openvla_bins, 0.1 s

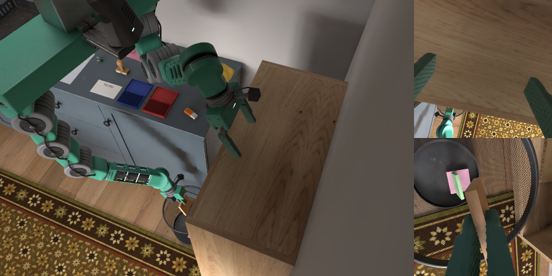R -112 322 1775, 41 59 69, 86 -1 -51, 9. L 94 -7 931, 44 62 64, -39 78 -49, 104. Base. Camera 2010, -6 -55 -84

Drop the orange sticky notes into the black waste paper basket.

128 128 128 128 128 128 0 128 128 128 128 128 128 255 128 128 128
